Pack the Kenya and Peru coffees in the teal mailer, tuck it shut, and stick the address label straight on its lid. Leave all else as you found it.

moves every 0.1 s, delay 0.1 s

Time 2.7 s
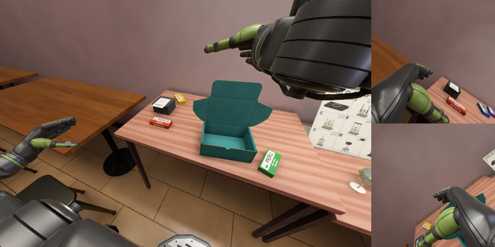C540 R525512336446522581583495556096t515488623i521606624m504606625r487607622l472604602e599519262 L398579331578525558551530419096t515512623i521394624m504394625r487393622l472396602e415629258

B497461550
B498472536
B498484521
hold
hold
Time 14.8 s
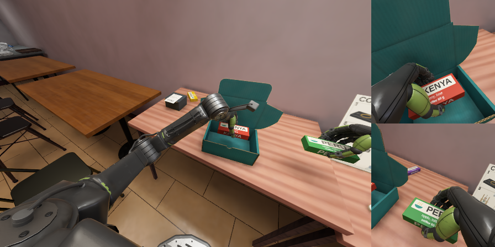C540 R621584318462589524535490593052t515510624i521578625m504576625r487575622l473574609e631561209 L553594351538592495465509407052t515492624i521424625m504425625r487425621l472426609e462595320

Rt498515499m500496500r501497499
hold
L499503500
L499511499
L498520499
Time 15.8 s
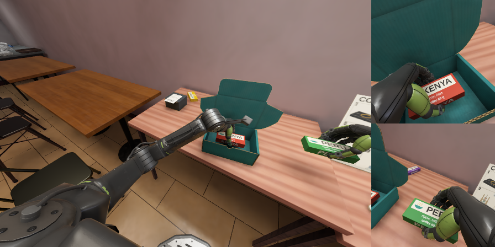C540 R621584318462589524535490593052t514509624i521577625m504576626r488575621l473574609e631562209 L553609351538592495465509407052t515492624i521424625m504425625r487425622l472426609e459603316

L499513499
L498508499
L498504499
hold
Rt501515499
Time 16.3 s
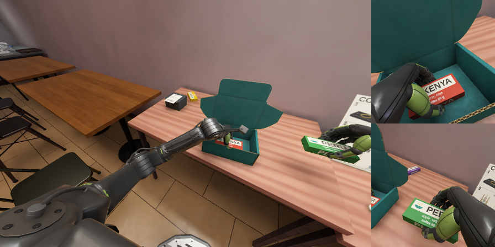C540 R621584318462589524535490593052t514509624i521577625m504576626r488575622l473574609e631562209 L553617351538592495465509407052t515492624i521424625m504425625r487425622l472426609e457607313

L499498500
hold
R495498501 L499499500t500493500i500504500m500502500r500501500
R487499505 Lt500501500i500501500m500501500r500501500
R479499508499500500500 L499499499t500502500i500498500m500498500r500498500l500498500
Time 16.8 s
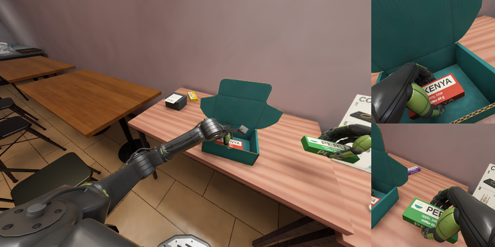C540 R620584318462589524535490593052t515509624i521577625m504576626r488575622l473574609e631562210 L553617351538592495465509407053t515492624i521424626m504425626r487425622l472426609e457607313

R473499511 Lt500503500i500496500m500495500r500495500l500495500
R470499512499501500500 L499497499t500508500i500486500m500489500r500486500l500487500
R469500513 L499496500m500487500r500486500l500486499
R469500513e499498518 L499491500t500501500l501491499
R470500512499501500500e498499520 L499483499t500497500
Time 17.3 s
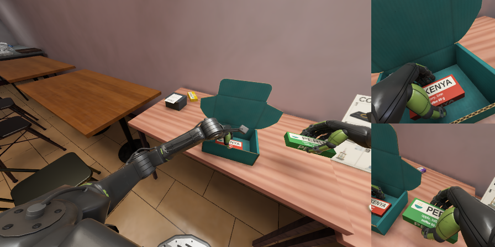C540 R607584324462589523536492593052t515509624i521577625m504576626r488575622l473574609e631563218 L553617351538592495465509407072t515500625i521412626m504414626r487413622l472413609e457606314

R470499512e497502522 L499472499t500496500
R469500512e496503523 L499462499l500498500
R470500512e496503521 L495456500
R469500512500500501500e495503522 L489453500500501499500
R469501512500499501500e494503523 L479455500500503499500
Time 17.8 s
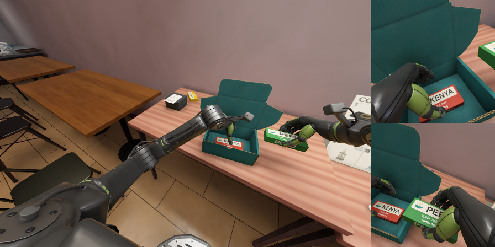C540 R591585331462590523537493593052t515510624i521577625m504576626r488575622l473574609e629564229 L552601351538592495465509407072t515497624i521410626m504410626r487409622l473409609e460599318

R470502512500499501500e493503523 L470456501500503499500
R470504511500499501500e493505521 L464456503499503499500
R470504510501498502500e491505522 L463458505499503499500
R470505511501497502500e491505521 L463459509
R470505512 L464460514500500501500
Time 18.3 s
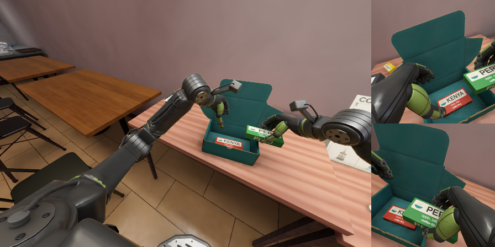C540 R574588338458588522535493594052t515510624i521577625m504576626r488575622l473574609e625566243 L535575353539592492460509409072t515497624i521410626m504410626r487409622l473410609e452587325

R471506513 L466463521500498502500
R472506515501500500500 L469466529499497503500
R472505516501500499500 L479476537499496504500
R473505517501501498500 L494490544500496504500
R476505516501501497500 L506501544500497503500
